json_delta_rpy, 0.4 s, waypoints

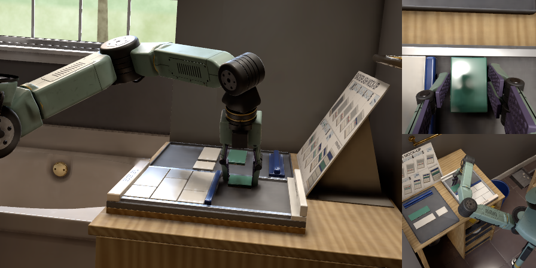R 759 -50 51, 19 37 -91, 93 -35 5, 51. Base. Camera 378 -1171 360, 24 95 -19, 97 -23 7

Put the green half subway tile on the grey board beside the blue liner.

{"arm": {"position": {"x": -0.5, "y": 0.9, "z": -1.0}, "grip": 0.51}}
